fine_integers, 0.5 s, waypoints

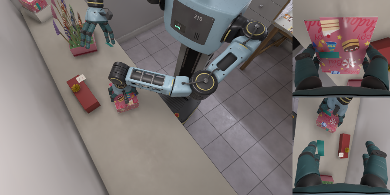R 445 -241 1166, 46 29 -84, 88 -4 47, 112, tips 19 -66 131, 19 66 131, -19 66 131, -19 -66 131. L 495 -84 960, -3 -15 -99, 87 -49 4, 111, tips 19 61 131, 19 -67 130, -19 -66 131, -19 61 131. Base. Camera 683 261 1680, -31 -30 -90, -67 75 -2
44490,-24076,116567,20038,20753,8323,11170,1870,-6600,13140,1857,6616,13085,-1857,6611,13088,-1857,-6607,13089,49459,-8354,95985,26091,15298,-1608,11123,1942,6065,13063,1857,-6678,13029,-1857,-6552,13079,-1857,6111,13054,0,0,0

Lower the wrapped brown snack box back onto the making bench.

45776,-25371,116775,16014,22491,7744,11170,1867,-6589,13145,1857,6643,13053,-1857,6605,13094,-1857,-6606,13189,49632,-8457,94597,24592,18957,-1117,9628,1917,3583,13377,1757,-2867,13631,-1957,-2895,13569,-1957,3123,13352,0,4,1
